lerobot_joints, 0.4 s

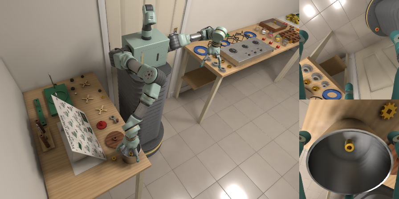R joints 108 -10 138 96 57 54 -86, 494 -355 73, 0 0 -100, -100 -4 0, 140, tips 0 -78 147, 68 39 147, -68 39 147. L joints 134 97 -101 133 -138 157 -116, 241 442 286, 1 0 -100, 0 -100 0, 142, tips 0 82 147, 71 -41 147, -71 -41 147. Torso joints 429. Base. Camera 974 -607 1113, -55 40 -73, 52 85 7
{"right_j1.pos": 108.1, "right_j2.pos": -10.0, "right_j3.pos": 137.6, "right_j4.pos": 95.5, "right_j5.pos": 56.6, "right_j6.pos": 54.1, "right_j7.pos": -86.5, "right_grip.pos": 99, "right_thumb_x.pos": 0.0, "right_thumb_y.pos": -77.9, "right_thumb_z.pos": 146.5, "right_index_x.pos": 67.5, "right_index_y.pos": 39.3, "right_index_z.pos": 146.7, "right_middle_x.pos": -67.5, "right_middle_y.pos": 39.3, "right_middle_z.pos": 146.7, "left_j1.pos": 134.0, "left_j2.pos": 96.7, "left_j3.pos": -101.2, "left_j4.pos": 133.3, "left_j5.pos": -137.7, "left_j6.pos": 156.7, "left_j7.pos": -115.7, "left_grip.pos": 100, "left_thumb_x.pos": 0.0, "left_thumb_y.pos": 82.0, "left_thumb_z.pos": 146.6, "left_index_x.pos": 71.1, "left_index_y.pos": -41.1, "left_index_z.pos": 146.5, "left_middle_x.pos": -71.1, "left_middle_y.pos": -41.1, "left_middle_z.pos": 146.5, "t1.pos": 429.5, "forward.pos": 0.0, "left.pos": 0.0, "turn_left.pos": 0.0}

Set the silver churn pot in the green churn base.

{"right_j1.pos": 107.9, "right_j2.pos": -10.0, "right_j3.pos": 137.7, "right_j4.pos": 95.4, "right_j5.pos": 56.6, "right_j6.pos": 54.0, "right_j7.pos": -86.3, "right_grip.pos": 91, "right_thumb_x.pos": 0.0, "right_thumb_y.pos": -72.9, "right_thumb_z.pos": 146.5, "right_index_x.pos": 63.5, "right_index_y.pos": 36.3, "right_index_z.pos": 146.7, "right_middle_x.pos": -63.5, "right_middle_y.pos": 36.2, "right_middle_z.pos": 146.7, "left_j1.pos": 134.0, "left_j2.pos": 96.7, "left_j3.pos": -101.3, "left_j4.pos": 133.3, "left_j5.pos": -137.7, "left_j6.pos": 156.6, "left_j7.pos": -115.6, "left_grip.pos": 100, "left_thumb_x.pos": 0.0, "left_thumb_y.pos": 82.0, "left_thumb_z.pos": 146.6, "left_index_x.pos": 71.1, "left_index_y.pos": -41.1, "left_index_z.pos": 146.5, "left_middle_x.pos": -71.1, "left_middle_y.pos": -41.1, "left_middle_z.pos": 146.5, "t1.pos": 429.5, "forward.pos": 0.2, "left.pos": -0.1, "turn_left.pos": 0.0}
